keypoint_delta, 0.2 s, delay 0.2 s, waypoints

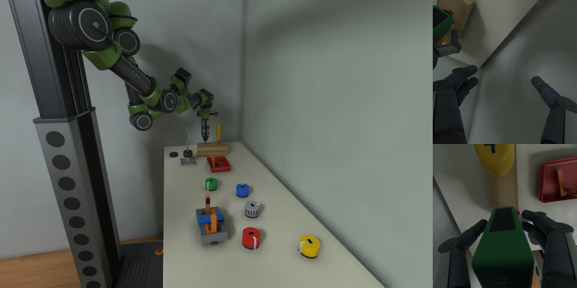R -70 387 1302, 1 100 -1, 17 -1 -99, 57, tips 0 -37 146, 12 37 147, -12 36 147. L -177 248 1427, 28 88 38, -74 -5 67, 93, tips 0 56 145, 12 -54 146, -12 -54 146. Base. Camera 538, 0 34 94, 100 0 0

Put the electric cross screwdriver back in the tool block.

R510390490499500504501500496t500500500i500500500m500500500 L499500501498500502504500495t500500501i500500500m500500500 B500500500
